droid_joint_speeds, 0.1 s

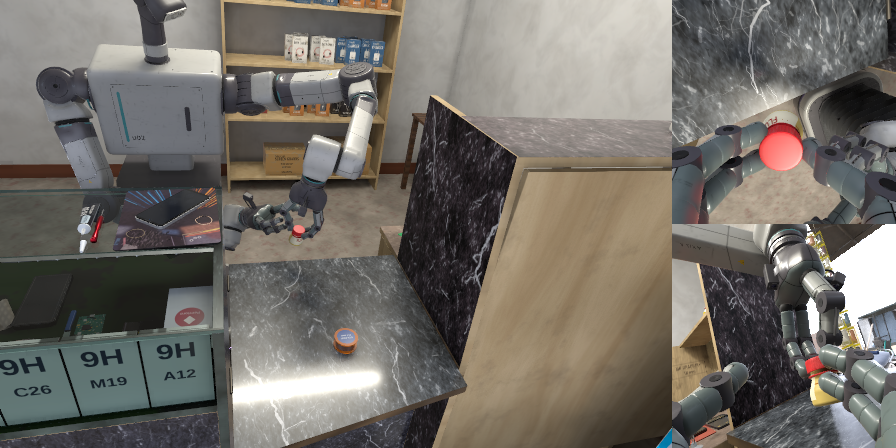R joints 34 -10 -77 69 -116 -44 -128, 443 341 110, 69 60 41, 71 -67 -21, 53, tips 0 -36 145, 12 34 147, -12 34 147. L joints -40 115 41 95 -64 83 -94, 514 359 112, -20 -15 -97, -38 -90 22, 22, tips 0 20 145, 12 -20 146, -12 -20 146. Torso joints 167. Camera 1473 184 721, -82 24 -51, 22 97 9

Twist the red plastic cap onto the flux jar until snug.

[-0.01, 0.03, 0.00, -0.31, -0.24, -0.31, -0.23, 0.58, 0.000, 0.000, 0.000, 0.000, 0.000, 0.000, 0.000, 0.000, 0.000, 0.07, -0.07, -0.03, 0.17, 0.02, 0.02, 0.30, 0.94, 0.000, 0.000, 0.000, 0.000, 0.000, 0.000, 0.000, 0.000, 0.000, 0.000]
